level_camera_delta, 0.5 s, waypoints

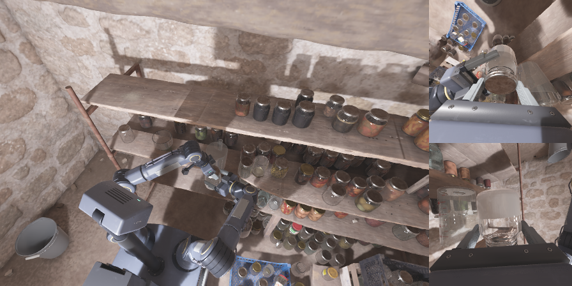R -5 887 551, -74 26 62, -64 0 -77, 88. L -6 839 551, 36 92 17, -43 0 90, 70. Camera 995, 0 75 66, 100 0 0

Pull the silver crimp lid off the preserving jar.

R500498500500500500490 L500476500500500500491
